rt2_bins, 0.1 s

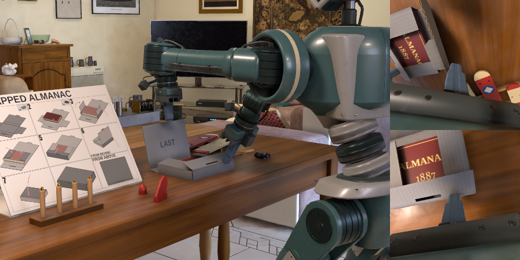R 341 163 42, 45 16 -88, 34 -94 0, 0. L 549 250 122, -9 -3 -100, 98 -15 -9, 0. Base. Camera -1149 1112 445, 86 -48 -18, -49 -87 0

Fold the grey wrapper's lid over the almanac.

0 128 128 128 128 128 128 252 121 128 127 129 135 139 220 128 128 128
